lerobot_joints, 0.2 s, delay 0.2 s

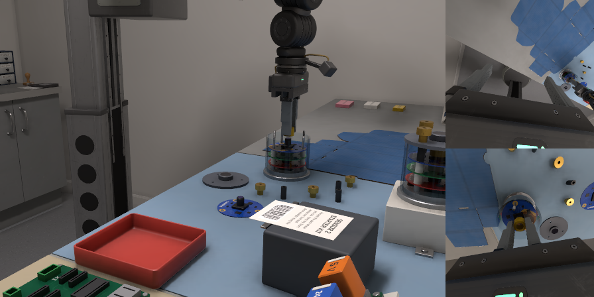R joints 87 43 -116 100 -63 -6 -19, 491 -337 927, 0 0 -100, -28 -96 0, 23. L joints 121 -4 -127 57 -75 47 146, 626 91 1248, 0 0 -100, 0 -100 0, 110. Torso joints 862. Base. Camera 515 -1281 1130, -17 95 -26, 98 18 1
{"right_j1.pos": 87.3, "right_j2.pos": 43.5, "right_j3.pos": -115.6, "right_j4.pos": 99.5, "right_j5.pos": -63.2, "right_j6.pos": -6.3, "right_j7.pos": -18.9, "right_grip.pos": 21, "left_j1.pos": 121.3, "left_j2.pos": -3.9, "left_j3.pos": -127.3, "left_j4.pos": 56.8, "left_j5.pos": -75.4, "left_j6.pos": 47.3, "left_j7.pos": 146.1, "left_grip.pos": 100, "t1.pos": 861.9, "forward.pos": 0.0, "left.pos": 0.0, "turn_left.pos": 0.0}

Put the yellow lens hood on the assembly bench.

{"right_j1.pos": 89.9, "right_j2.pos": 49.5, "right_j3.pos": -114.6, "right_j4.pos": 94.3, "right_j5.pos": -65.4, "right_j6.pos": -1.9, "right_j7.pos": -20.0, "right_grip.pos": 17, "left_j1.pos": 121.3, "left_j2.pos": -4.0, "left_j3.pos": -127.4, "left_j4.pos": 56.6, "left_j5.pos": -75.4, "left_j6.pos": 47.3, "left_j7.pos": 146.1, "left_grip.pos": 100, "t1.pos": 862.1, "forward.pos": 0.0, "left.pos": 0.0, "turn_left.pos": 0.0}
